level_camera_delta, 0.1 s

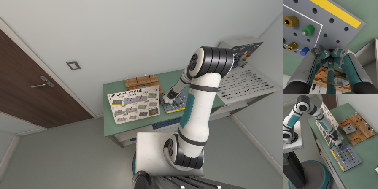R 240 808 494, -5 97 22, -97 -10 21, 13, tips 0 -15 145, 14 -5 145, 9 12 145, -9 12 145, -14 -5 145. Base. Camera 861, 0 81 59, 100 0 0

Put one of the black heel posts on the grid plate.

R499503500500500500499t500524483i468509475m481475477r518475477l530509477
